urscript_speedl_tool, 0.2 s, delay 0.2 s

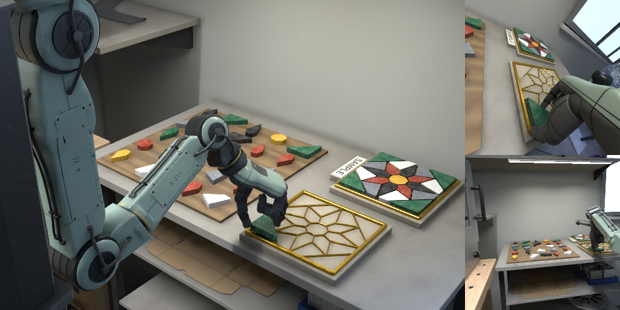R 72 770 1139, 0 100 0, 100 0 9, 30, tips 20 22 149, 20 89 150, 8 54 76, -13 51 67. Base. Camera 821, 0 47 88, 100 -1 0

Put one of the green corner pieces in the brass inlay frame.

speedl(in_tool([0.000, 0.000, 0.008, 0.02, -0.01, -0.01]), a=5)
rq_move(223)
set_thumb([0.000, 0.000, 0.000])
set_index([0.000, 0.000, 0.000])
set_middle([0.000, 0.000, 0.000])
set_ring([0.000, 0.000, 0.000])
set_base([0.000, 0.000, 0.00])
